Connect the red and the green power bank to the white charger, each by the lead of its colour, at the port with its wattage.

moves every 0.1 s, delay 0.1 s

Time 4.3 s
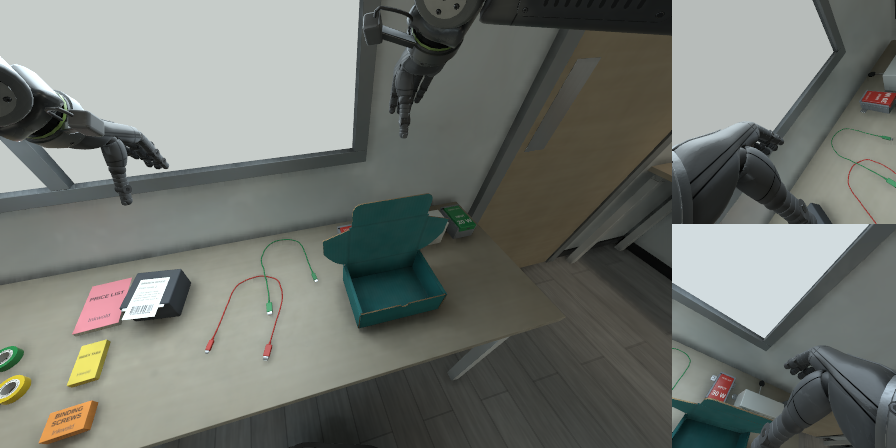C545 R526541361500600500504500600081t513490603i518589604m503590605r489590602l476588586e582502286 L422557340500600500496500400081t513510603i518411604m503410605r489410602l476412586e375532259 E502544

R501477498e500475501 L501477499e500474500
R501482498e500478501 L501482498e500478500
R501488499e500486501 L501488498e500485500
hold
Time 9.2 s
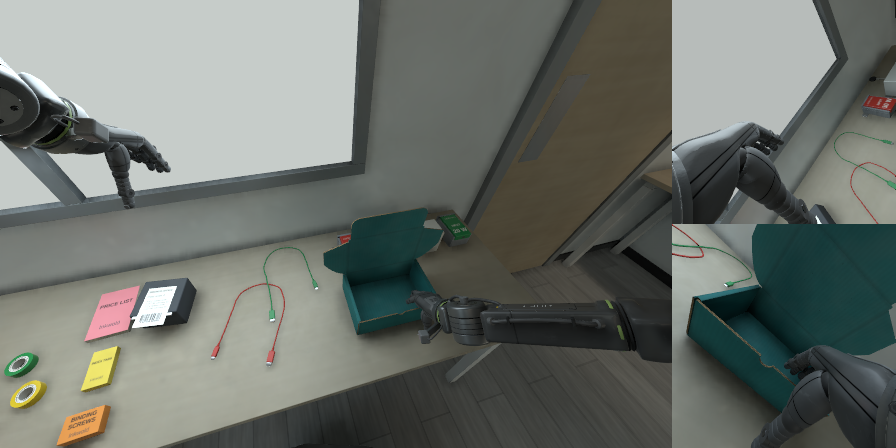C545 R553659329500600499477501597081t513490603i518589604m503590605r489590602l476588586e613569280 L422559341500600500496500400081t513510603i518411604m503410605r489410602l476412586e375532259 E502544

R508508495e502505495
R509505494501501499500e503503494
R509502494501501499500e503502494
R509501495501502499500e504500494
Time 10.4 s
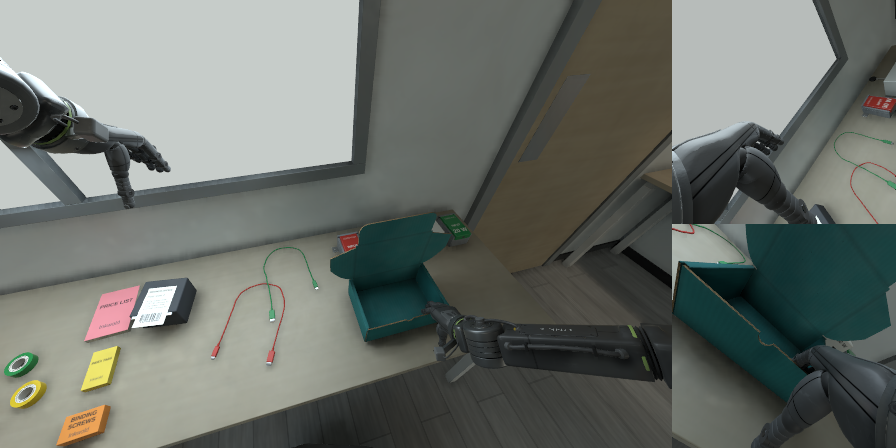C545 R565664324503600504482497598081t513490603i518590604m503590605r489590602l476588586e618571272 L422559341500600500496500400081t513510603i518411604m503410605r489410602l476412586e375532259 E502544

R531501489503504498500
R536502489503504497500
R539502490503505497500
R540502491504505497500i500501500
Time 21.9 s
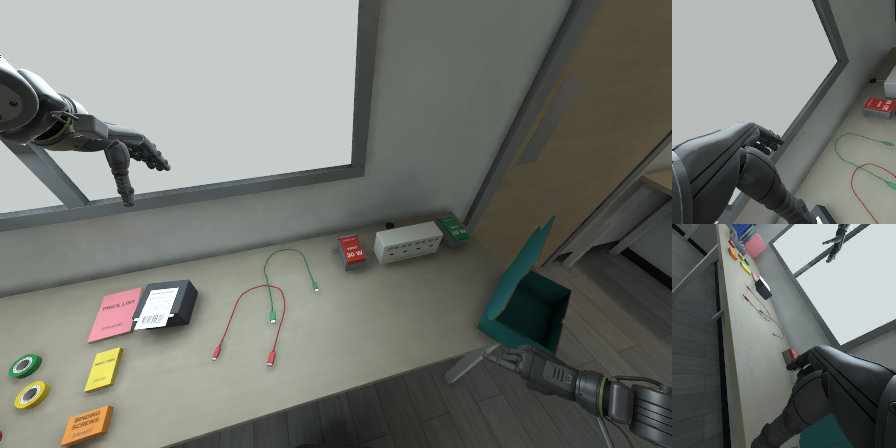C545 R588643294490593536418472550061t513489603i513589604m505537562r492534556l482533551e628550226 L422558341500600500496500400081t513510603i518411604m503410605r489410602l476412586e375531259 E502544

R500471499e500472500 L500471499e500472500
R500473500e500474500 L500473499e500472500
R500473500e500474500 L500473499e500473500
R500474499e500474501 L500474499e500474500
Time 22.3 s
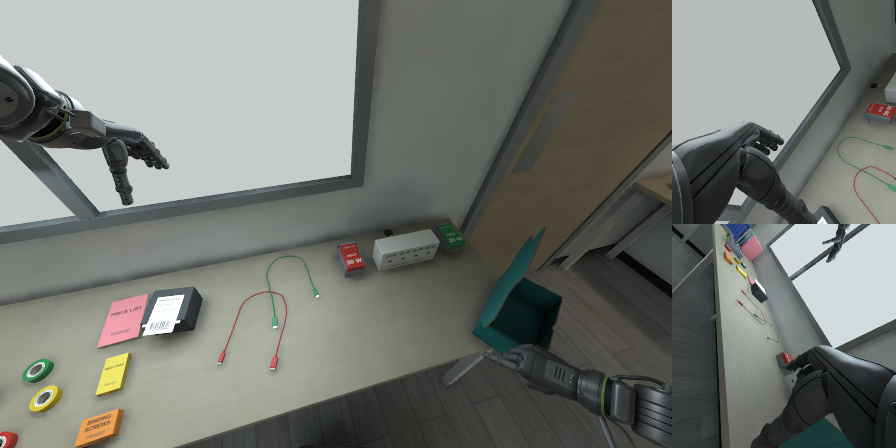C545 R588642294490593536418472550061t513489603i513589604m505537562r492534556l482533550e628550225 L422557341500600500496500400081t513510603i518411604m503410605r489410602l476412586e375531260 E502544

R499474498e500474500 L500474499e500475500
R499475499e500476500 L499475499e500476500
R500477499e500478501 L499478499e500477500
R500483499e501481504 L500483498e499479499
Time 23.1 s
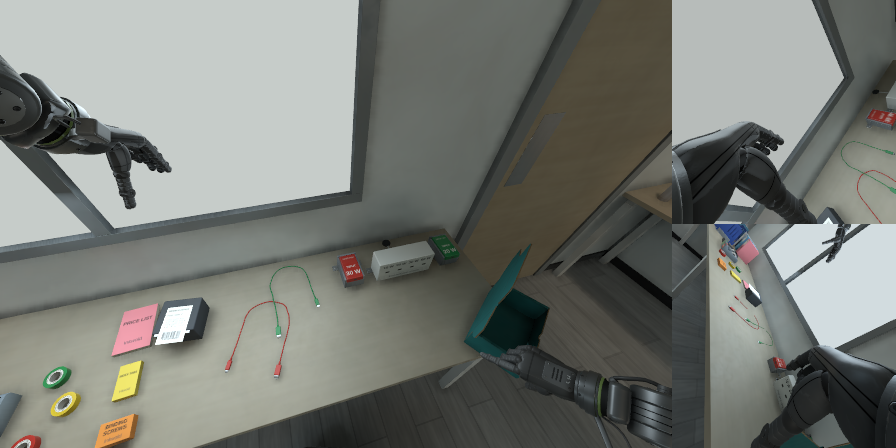C545 R588644294490593536418472550061t513489603i513589604m505537562r492534556l482533550e628551226 L422559341500600500496500400081t513510603i518411604m503410605r489410602l476412586e375532259 E502544

hold
hold
R499500500
R498502505500500498500
R494508514499499494500 L500499499
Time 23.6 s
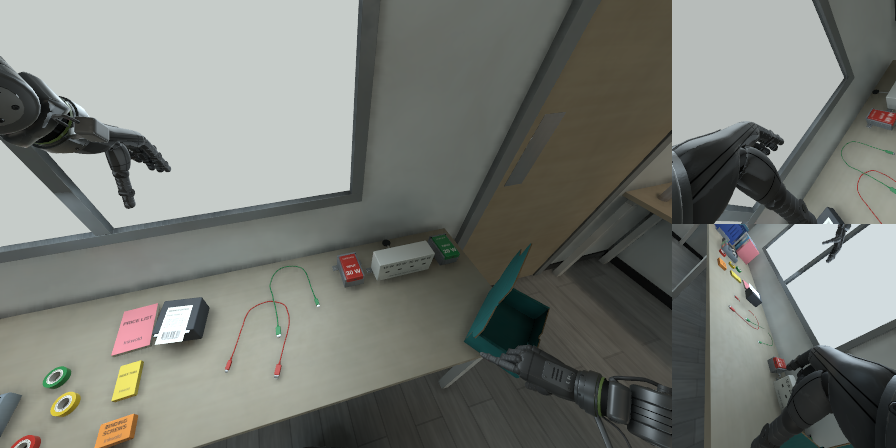C545 R588644294490593536418472550061t513489603i513589604m505537562r492534556l482533550e628551226 L422559341500600500496500400081t513510603i518411604m503410605r489410602l476412586e375532259 E502544

R487515523499499490500
R476523529497498488500
R463530530494497487500e497531548
R449535524490496487500e493545545
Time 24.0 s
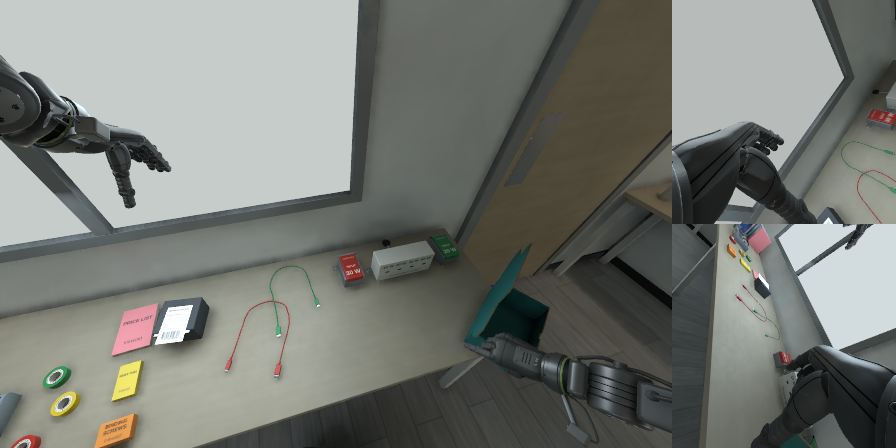C545 R582650303501594533414483549061t513489603i513589604m505537562r492534556l482533550e629556235 L422559341500600500496500400081t513510603i518411604m503410605r489410602l476412586e375532259 E502544

R435537511486495489500e485560538
R423536492480494493500e477572526
R417530475475492498500e470577513
R420519461472490503500e464575499
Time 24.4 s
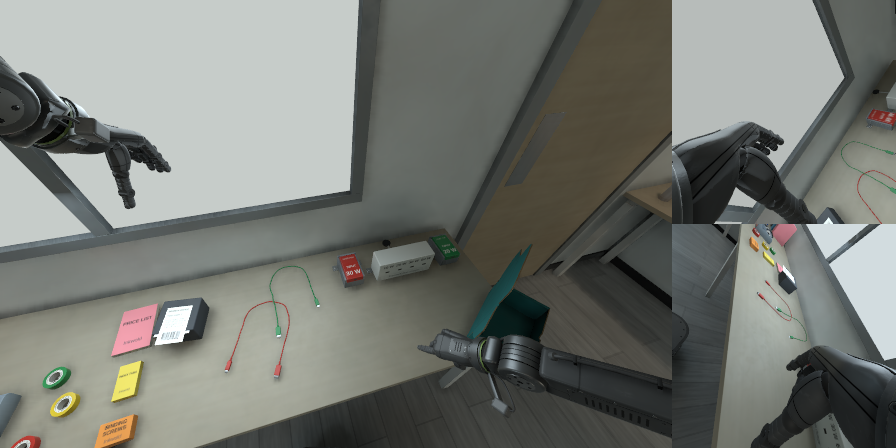C545 R559664305511598515410503544061t513489603i513589604m505537562r492534556l482533550e624575249 L422559341500600500496500400081t513510603i518411604m503410605r489410602l476412586e375532259 E502544

R428508452471488507500e461569486
R440498449473488511500e461560477
R453491453476489513500e464548473
R467489461480490512500e469536474
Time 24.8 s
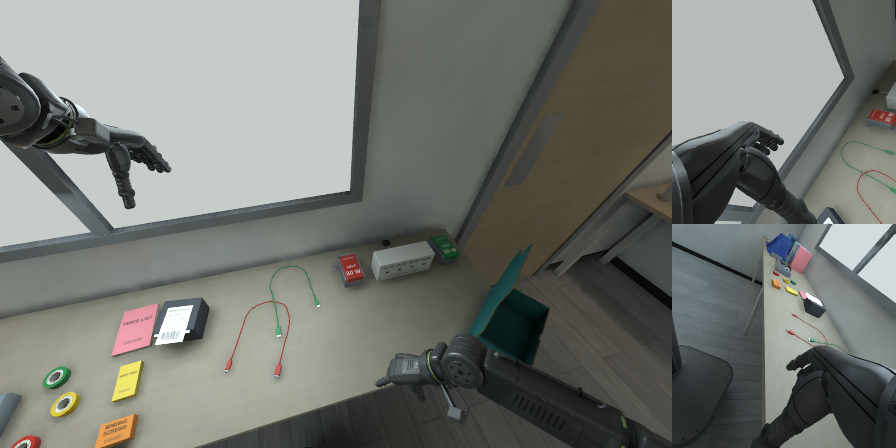C545 R534667288502598481404507528061t513489603i513589604m505537562r492534556l482533550e611601246 L422559341500600500496500400081t513510603i518411604m503410605r489410602l476412586e375532259 E502544

R479490472486493510500e476524480
R489493483492496506500e486513487
hold
R499499498499499501500
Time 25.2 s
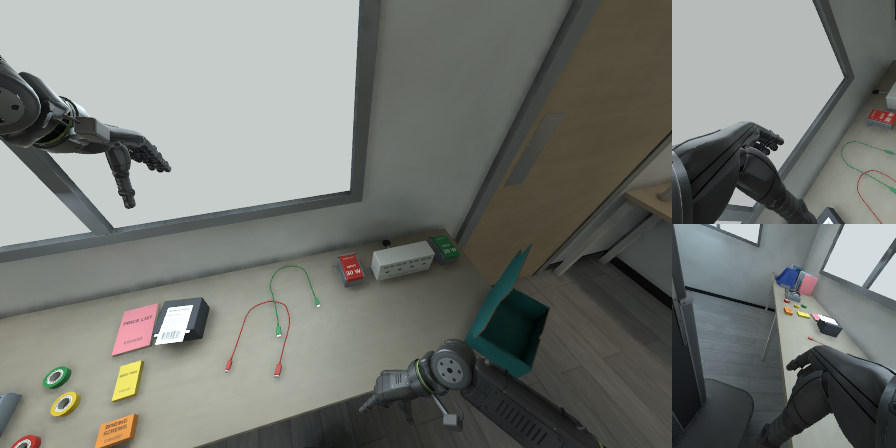C545 R526663278493594465402500520061t513489603i513589604m505537562r492534556l482533550e602611238 L422559341500600500496500400081t513510603i518411604m503410605r489410602l476412586e375532259 E502544

R500500499
hold
hold
B501500502
B506499510
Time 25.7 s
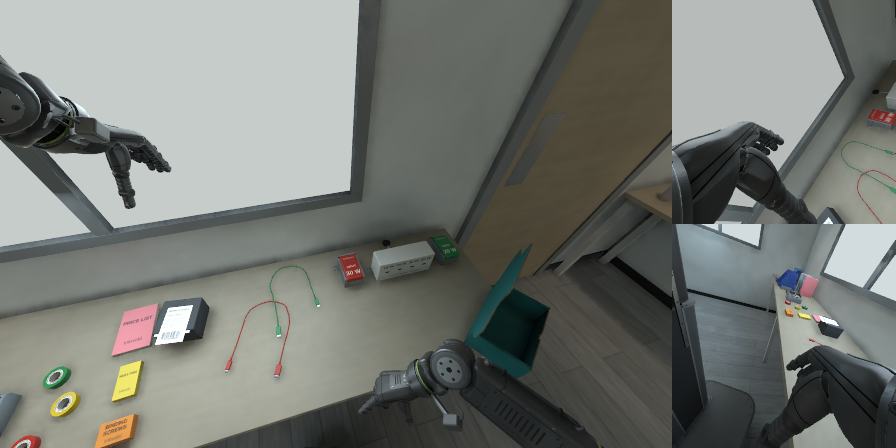C545 R525663278493593465402500519061t513489603i513589604m505537562r492534556l482533550e602611238 L422559341500600500496500400081t513510603i518411604m503410605r489410602l476412586e375532259 E502544

B513497523
R501500501 B520495537
B527494549
B533494558
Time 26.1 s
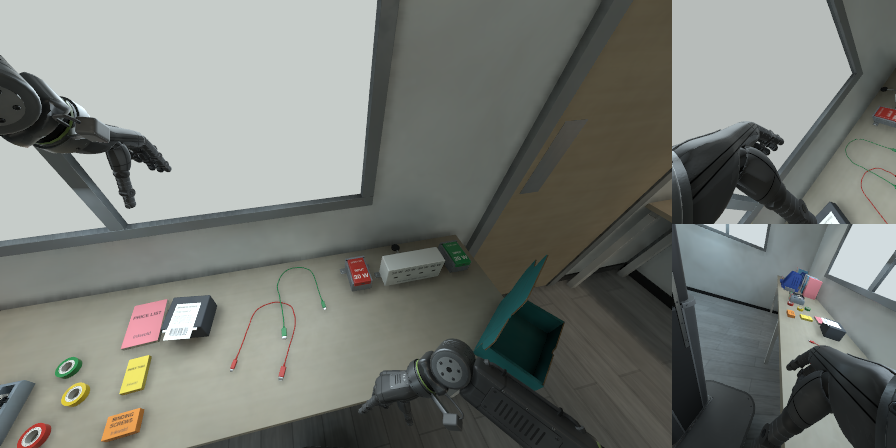C544 R526663279493593465402500519061t513489603i513589604m505537562r492534556l482533550e602611240 L422559341500600500496500400081t513510603i518411604m503410605r489410602l476412586e375532261 E502544

B538493566
B540493572
B541493574
B541493573
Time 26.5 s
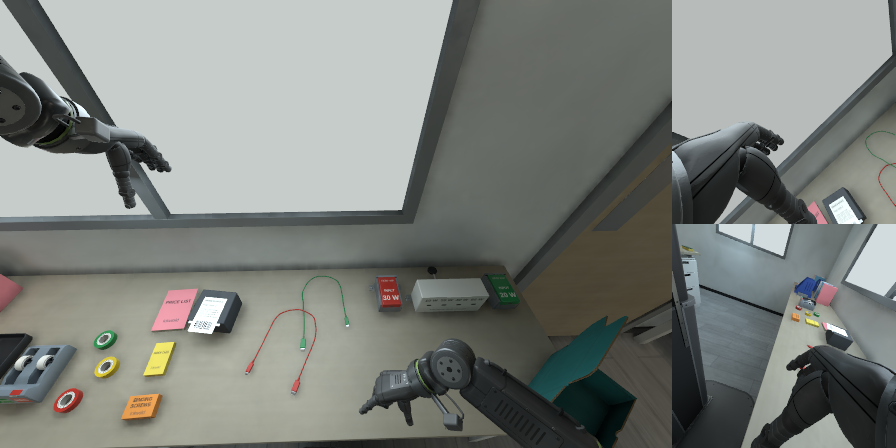C545 R525663278493593465402500519061t513489603i513589604m505537562r492534556l482533550e601611238 L422559341500600500496500400081t513510603i518411604m503410605r489410602l476412586e375532259 E502544

B540493571
B537494566
B532494558
B526495547
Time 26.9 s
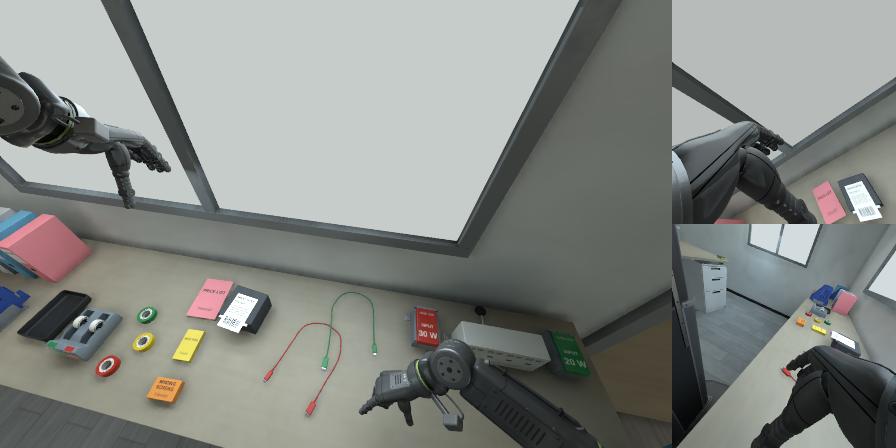C545 R525663278493593465402500519061t513489603i513589604m505537562r492534556l482533550e601611238 L422559341500600500496500400081t513510603i518411604m503410605r489410602l476412586e375532259 E502544

B520496535
B512497522
B505498510
hold
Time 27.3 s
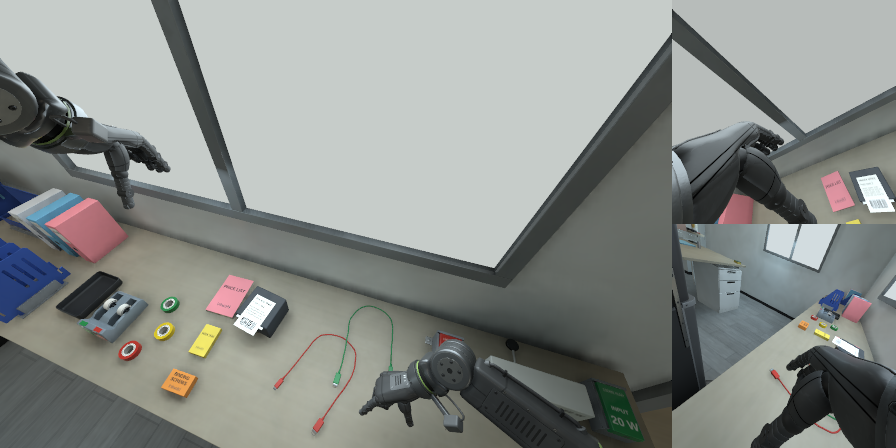C545 R526663277493593465402500519061t513489603i513589604m505537562r492534556l482533550e602611237 L422559340500600500496500400081t513510603i518411604m503410605r489410602l476412586e375532258 E502544

hold
hold
hold
hold
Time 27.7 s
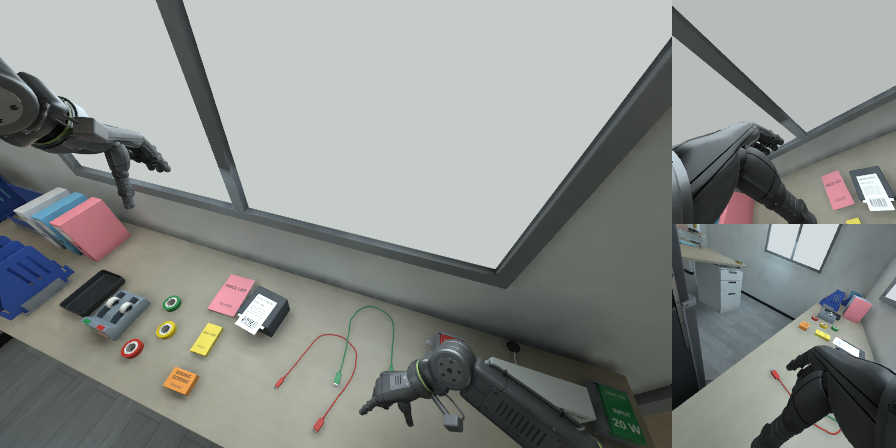C545 R526663278493593465402500519061t513489603i513589604m505537562r492534556l482533550e602611239 L422559341500600500496500400081t513510603i518411604m503410605r489410602l476412586e375532260 E502544

hold
hold
hold
E492503
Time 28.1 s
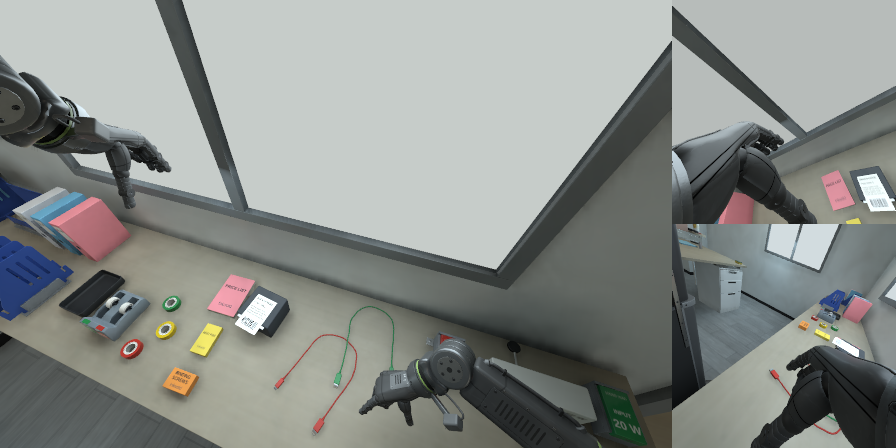C545 R526663278493593465402500519061t513489603i513589604m505537562r492534556l482533550e602611238 L422559341500600500496500400081t513510603i518411604m503410605r489410602l476412586e375532259 E502544

E469513
E436527
E404541
E384549
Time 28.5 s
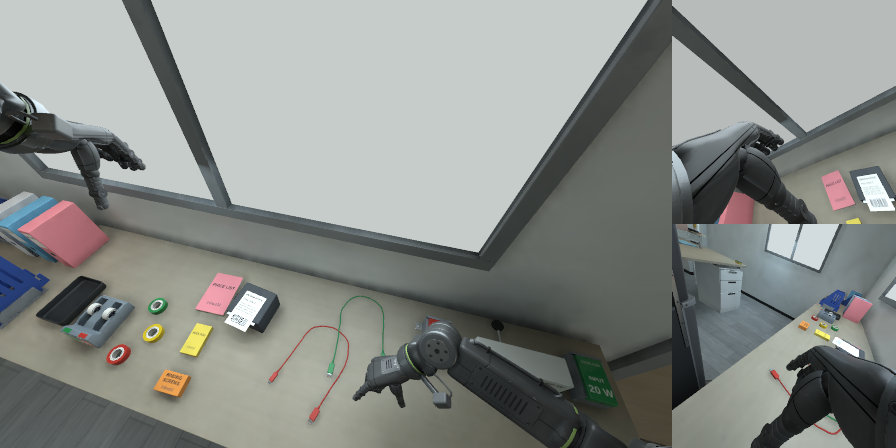C547 R521663281497593464400500508061t513489603i513589604m505537562r492534556l482533550e601611250 L410558332500600500507500400081t513510603i518411604m503410605r489410602l476412586e373531246 E496547

E382550
E398543
E429529
hold
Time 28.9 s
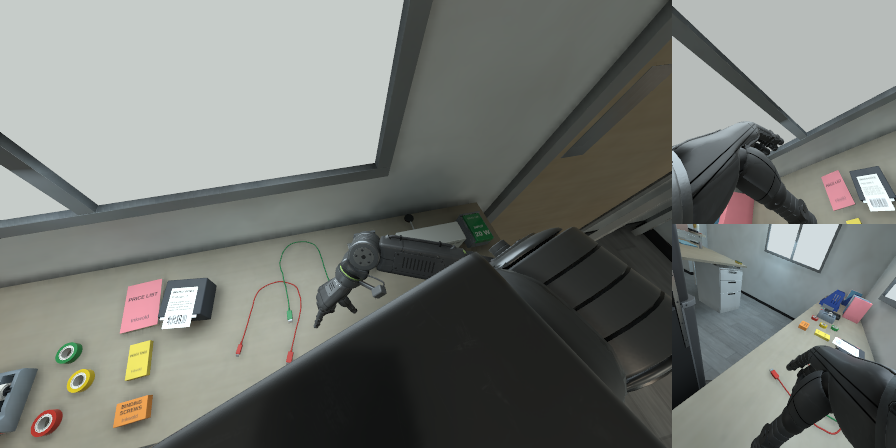C559 R496660289514593467408500461061t513489603i513589604m505537562r492534556l482533550e582608299 L375556283500600500553500415081t513510603i518411604m503410605r489410602l476412586e383528189 E468559

hold
hold
hold
hold
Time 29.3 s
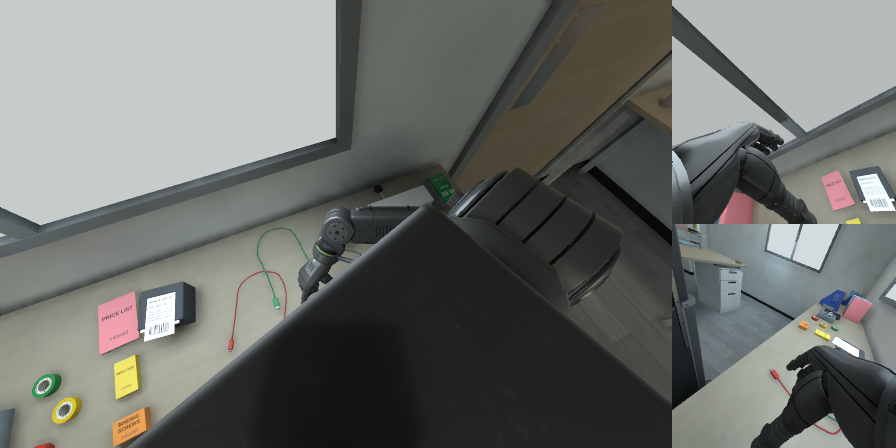C562 R490659289518593469414500449061t513489603i513589604m505537562r492534556l482533550e573607310 L370555267500600500564500423081t513510603i518411604m503410605r489410602l476412586e390528175 E460562

hold
R500501502i500499500
R496505511t500506501i499494501
R492511524t500509500i499489498
R487520538t500511495i500485490
R483528548t500513489i500486487
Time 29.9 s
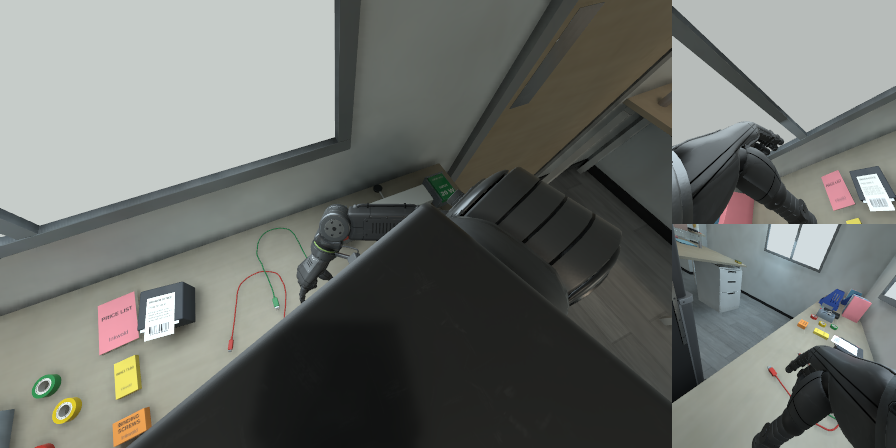C562 R488661293519593469414500449053t513495604i513583605m505537562r492534556l482533550e571608311 L370555267500600500564500423081t513510603i518411604m503410605r489410602l476412586e390528175 E460562

R481534552t500512487i501490489
R481537552t501512491i501490496e459505517
R483541550t501511495i501491499e455504516
R485545547t501509499i501495500e450504512
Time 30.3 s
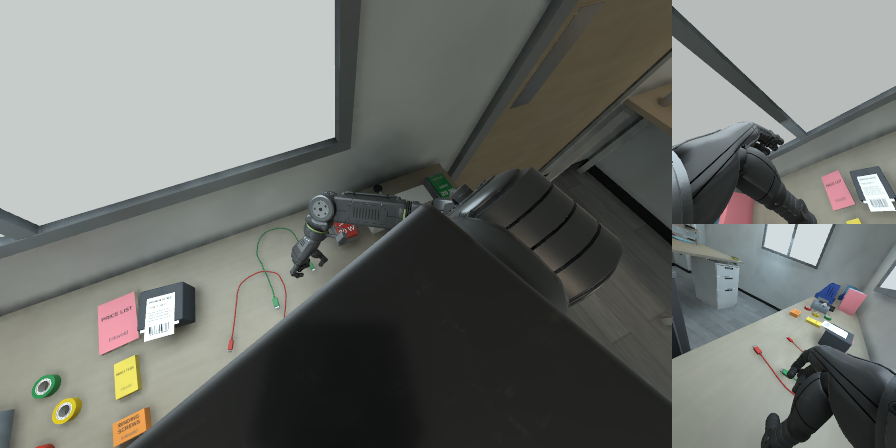C562 R482673311519593468414500449029t513510592i513566592m505537562r492534556l482533550e559611316 L370555266500600500564500423081t513510603i518411604m503410605r489410602l476412586e390528175 E460562

R488545537t500504500i500496500
R492542526t500501500i500498500
R496534513
R499525505t500501500
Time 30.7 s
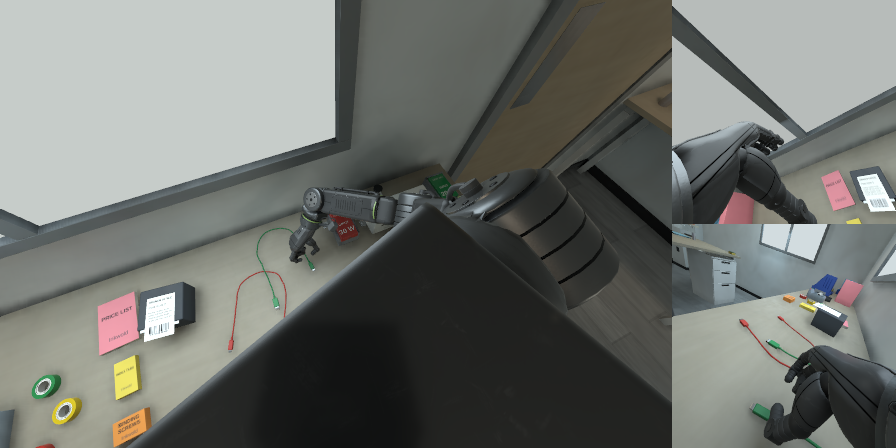C562 R477689325518593468414499449018t514518591i514560592m505537562r492534556l482533550e541612318 L371555266500600500564500423081t513510603i518411604m503410605r489410602l476412586e390528174 E460562

R501514501t500501499i501498499
Rt500505498i501495498m500500498r500500498l500500498
Rt500501500i500501500m499500500r499500500l500500501
Ri499502501m500500501l500500501
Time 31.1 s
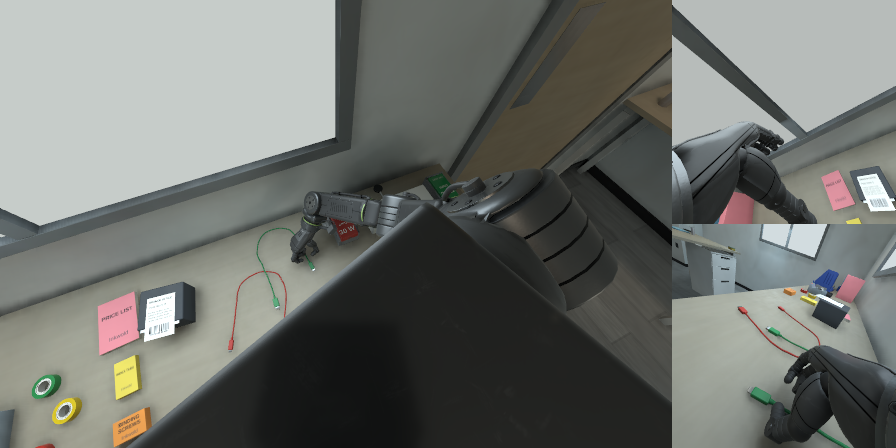C562 R476696327518593469414500449015t514519590i515557591m505537562r492534555l482533550e534613318 L371555266500600500564500423081t513510603i518411604m503410605r489410602l476412586e390528174 E460562

Rm500500501r500500501l500500501
hold
hold
R502500498
R503502497
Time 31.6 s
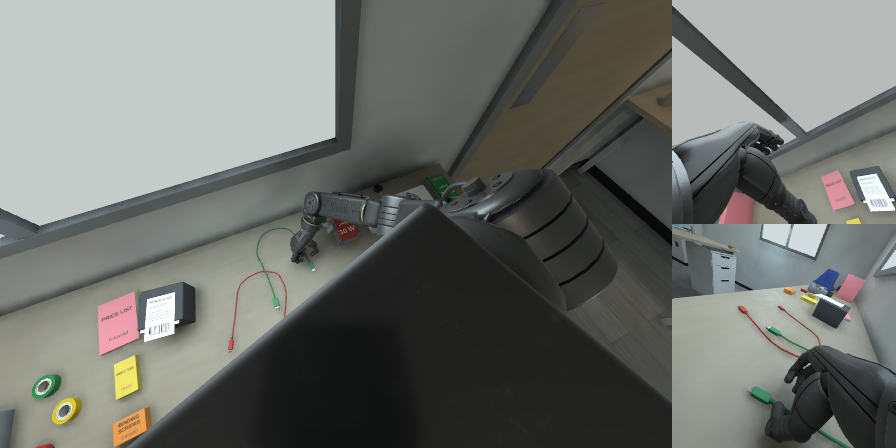C562 R476696327518593469414500449016t514520591i514559592m505537562r492534556l482533550e534613318 L371555266500600500564500423081t513510603i518411604m503410605r489410602l476412586e390528174 E460562

R503503496
R503503496
R503503495
R504504495
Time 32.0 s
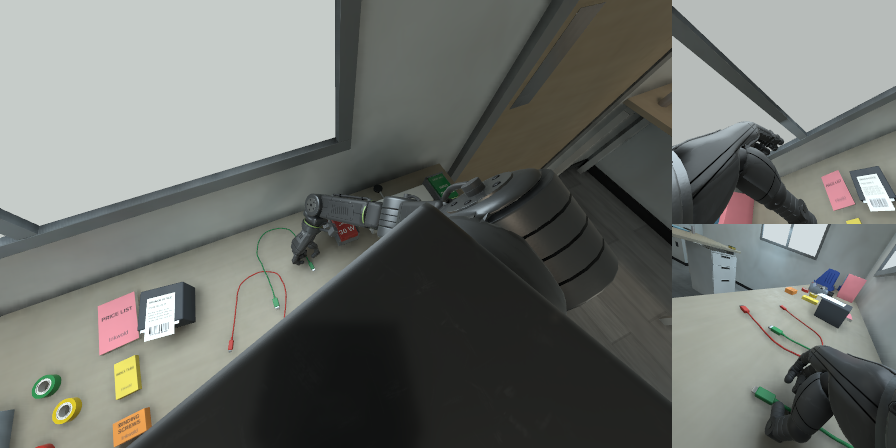C562 R477697325518593469414500449016t514520591i514559592m505537562r492534556l482533550e535613317 L371555266500600500564500423081t513510603i518411604m503410605r489410602l476412586e390528174 E460562

R504505496
R504505496500501500500
R503505496
R503505496
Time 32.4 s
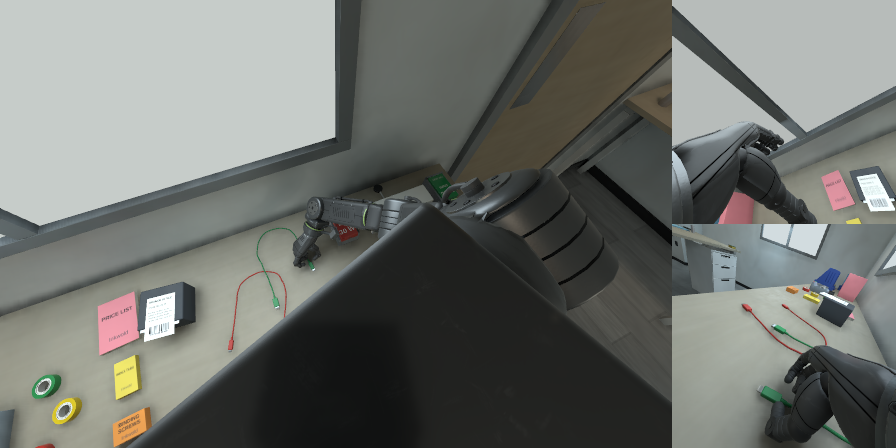C562 R478699324518593469414500449016t514520591i514559592m505537562r492534556l482533550e535614316 L371555266500600500564500423081t513510603i518411604m503410605r489410602l476412586e390528174 E460562

R503505497
R502505497
R502505498
R501505498
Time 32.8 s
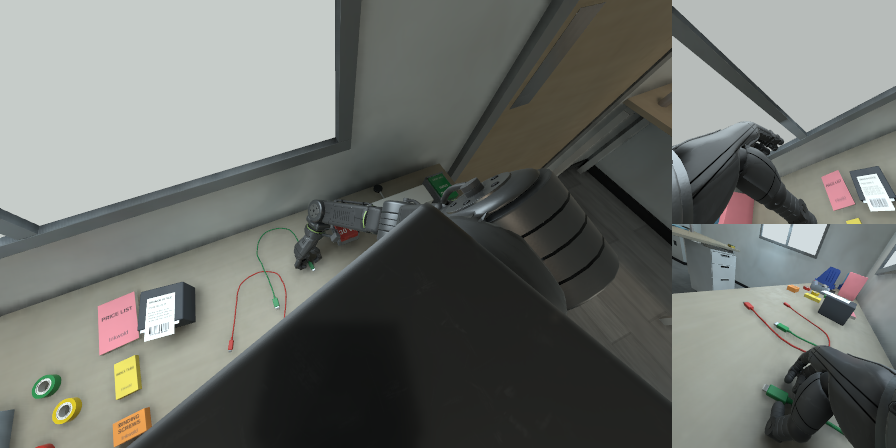C562 R479701323518593469414500450016t514520591i514559592m505537562r492534556l482533550e534614315 L371555266500600500564500423081t513510603i518411604m503410605r489410602l476412586e390528174 E460562

R501505499
R501504500
R501504500
R501499499
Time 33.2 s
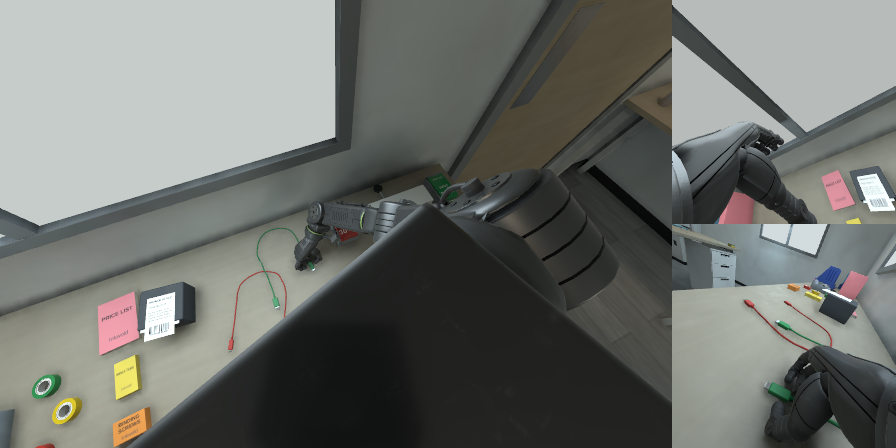C562 R479702323518593469414500450016t514520590i514559591m505537562r492534556l482533550e533615315 L371555266500600500564500423081t513510603i518411604m503410605r489410602l476412586e390528175 E460562

hold
hold
hold
hold
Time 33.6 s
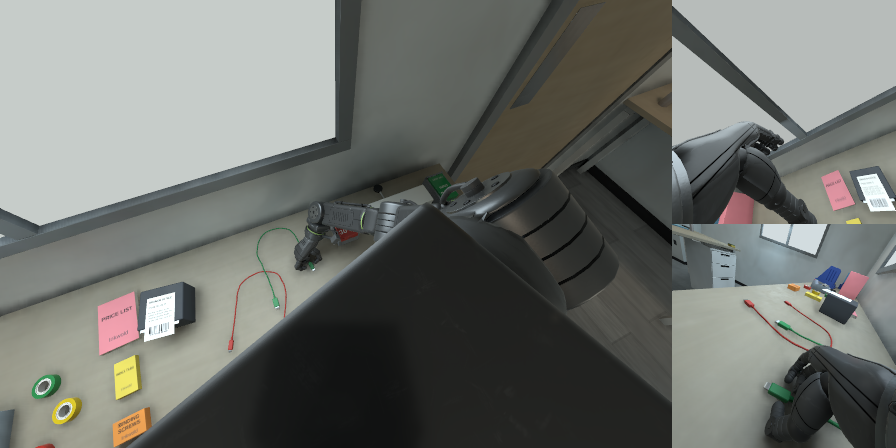C562 R479702323518593469414500450016t514519591i514559592m505537562r492534556l482533550e533615314 L371555266500600500564500423081t513510603i518411604m503410605r489410602l476412586e390528174 E460562

hold
Rt500504500i500497500
Rt501505500i501495500
R501499500i501495500
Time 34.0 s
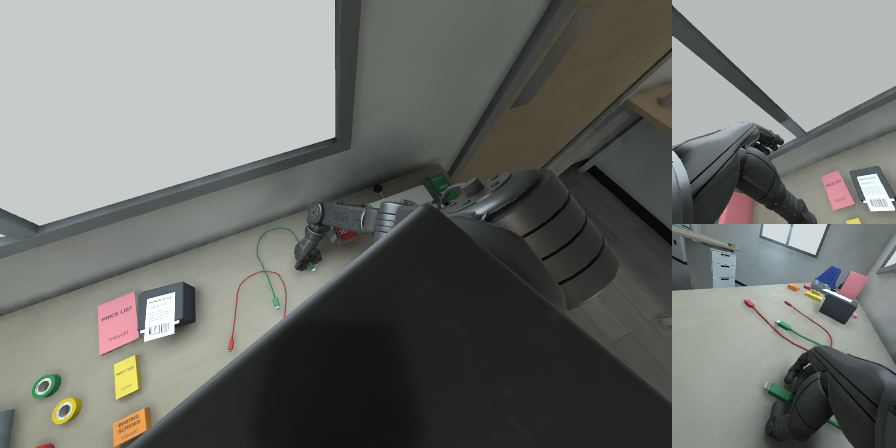C562 R479702323518593469414500450014t514521591i514558592m505537562r492534556l482533550e533615315 L371555266500600500564500423081t513510603i518411604m503410605r489410602l476412586e390528174 E460562

Ri501495500
Rt500502500i500495500
Ri501495500
Rt500502500i501495500
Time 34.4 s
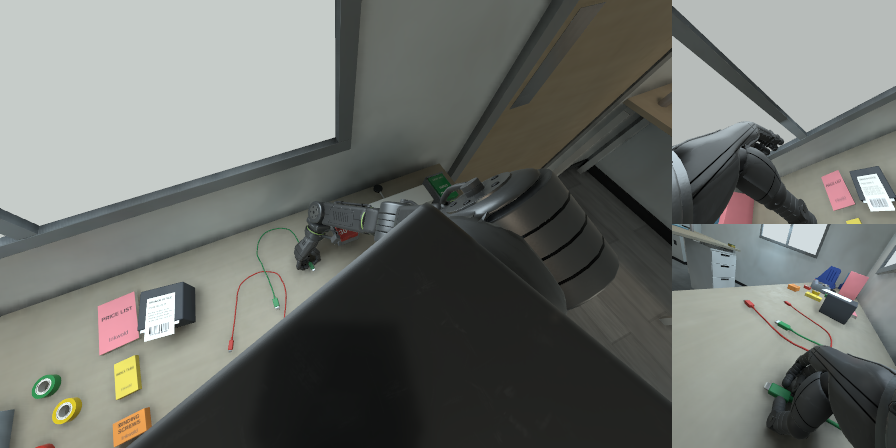C562 R479702323518593469414500450007t515525591i515552592m505537562r492534556l482533550e533615315 L371555266500600500564500423081t513510603i518411604m503410605r489410602l476412586e390528174 E460562

Rt500503500i501495500
Rt500503500i500497500
Rt501506497i501494496m500500499r500500499
Rt502517490i503484488m500500497r500500498l500500498
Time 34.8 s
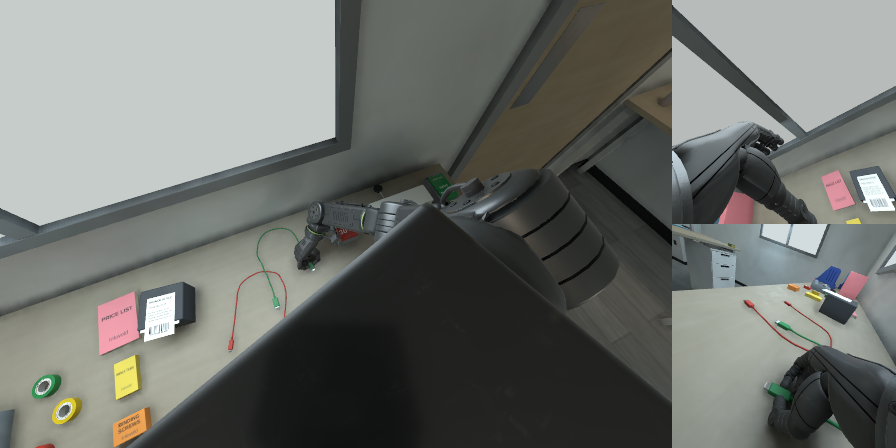C562 R479702323518593469414500450003t515526591i516548593m505537562r492534556l482533550e533615315 L371555266500600500564500423081t513510603i518411604m503410605r489410602l476412586e390528174 E460562

Rt504525481i506477479r500500497l501500498
Rt504526481i506476478m500500497
Rt504528479i507474477m500500497r500500498l501501498
Rr500500498
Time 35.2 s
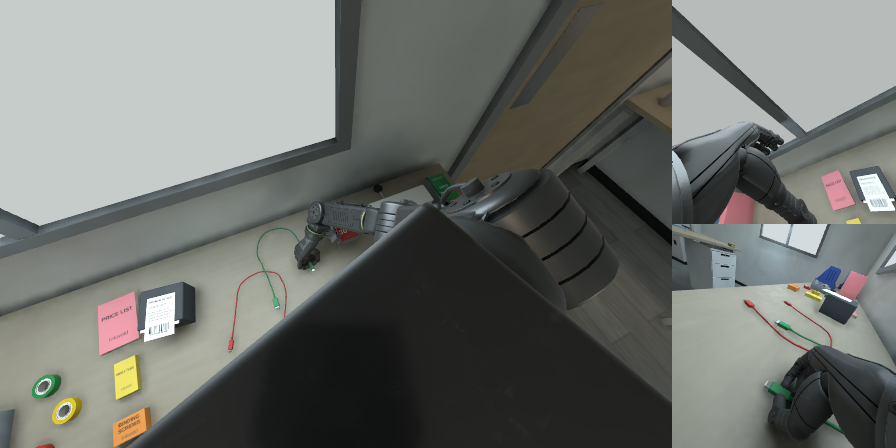C562 R479702323518593469414500450002t516528591i515548592m505537559r492534553l483533548e533615315 L371555266500600500564500423081t513510603i518411604m503410605r489410602l476412586e390528174 E460562

Ri507474476m500500497r500500498l500500498
Rr500500498l500500498
hold
R503498499m500500498r500500498l500500498
R508489495
